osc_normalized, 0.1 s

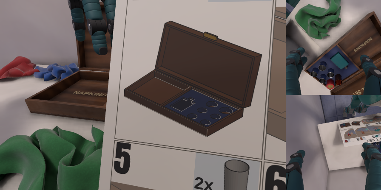R 310 -393 476, 0 0 -100, 0 100 0, 126, tips 0 -75 146, 12 74 147, -12 74 147. L 392 172 184, 0 0 -100, 61 79 0, 126, tips 0 72 146, 12 -72 147, -12 -69 147. Base. Head 17 29. Camera 195 27 204, 84 26 -48, 30 -96 0

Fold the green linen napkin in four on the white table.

[0.000, 0.000, 0.000, 0.000, 0.000, 0.000, -1.00, 0.000, 0.000, 0.000, 0.000, 0.000, 0.000, 0.000, 0.000, 0.000, -0.093, 0.073, 0.005, 0.000, 0.000, 0.000, -0.99, 0.000, 0.009, -0.005, 0.000, 0.000, 0.000, 0.000, -0.008, -0.004, 0.000, 0.000, 0.000, 0.000, 0.000]
